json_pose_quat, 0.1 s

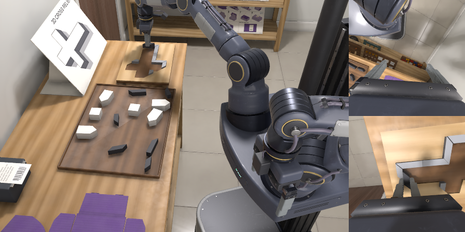R 297 -772 53, 0 0 -100, 35 94 0, 16. L 230 278 296, 0 0 -100, 0 100 0, 110. Base. Camera 534 646 930, -18 -70 -69, -97 26 -1
{"right": {"position": [0.297, -0.772, 0.053], "rotation": [0.000, 0.179, 0.984, 0.001], "gripper": 0.016}, "left": {"position": [0.230, 0.278, 0.296], "rotation": [0.001, 0.000, -1.000, -0.001], "gripper": 0.110}, "base": [0.000, 0.000, 0.000]}

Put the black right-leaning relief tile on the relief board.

{"right": {"position": [0.298, -0.771, 0.043], "gripper": 0.009}}
